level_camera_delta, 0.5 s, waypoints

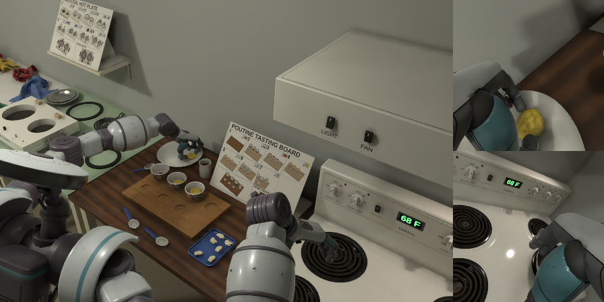R 200 921 784, 0 100 -1, 97 0 25, 119, tips 21 -14 152, 30 130 154, 6 130 155. L -186 1240 1698, 0 100 1, -76 1 -66, 24, tips 24 -27 134, 25 -88 135, 9 -55 84. Camera 1248, 0 58 81, 100 1 0

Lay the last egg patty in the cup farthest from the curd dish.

R500500500501499500500t500500500 L500496500499499500485t500497499i500503499m500500498
